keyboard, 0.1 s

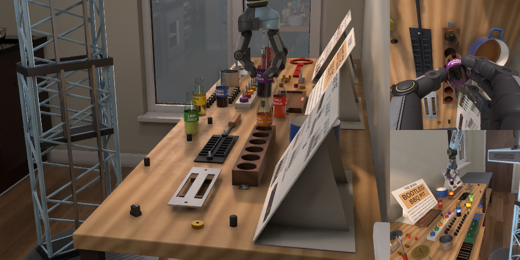R 179 319 1577, 8 100 -1, 97 -8 -23, 38, tips 0 -26 174, 30 20 175, 0 36 179, -30 16 175. Base. Camera 546, -1 30 96, 100 3 0

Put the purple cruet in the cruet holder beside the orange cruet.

> a1 f22 s3 x15
